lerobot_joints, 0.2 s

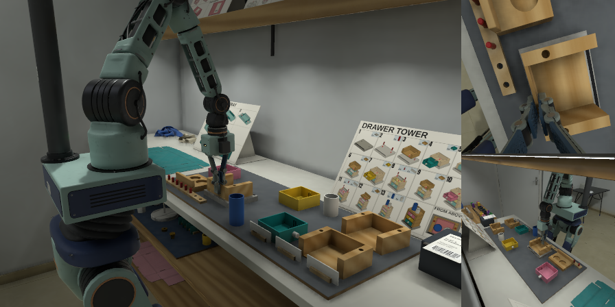R joints -37 36 -17 125 26 21 -91, 392 145 60, 1 0 -100, 100 -1 1, 4. Torso joints 405. Base. Camera -213 -849 466, 53 81 -24, 83 -55 -1
{"j1.pos": -36.5, "j2.pos": 35.8, "j3.pos": -16.6, "j4.pos": 125.2, "j5.pos": 26.4, "j6.pos": 21.4, "j7.pos": -91.2, "grip.pos": 3, "t1.pos": 404.7, "forward.pos": 0.0, "left.pos": 0.0, "turn_left.pos": 0.0}

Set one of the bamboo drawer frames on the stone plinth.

{"j1.pos": -36.5, "j2.pos": 35.8, "j3.pos": -16.5, "j4.pos": 125.3, "j5.pos": 26.4, "j6.pos": 21.1, "j7.pos": -91.2, "grip.pos": 0, "t1.pos": 404.7, "forward.pos": -0.2, "left.pos": 0.2, "turn_left.pos": 0.0}
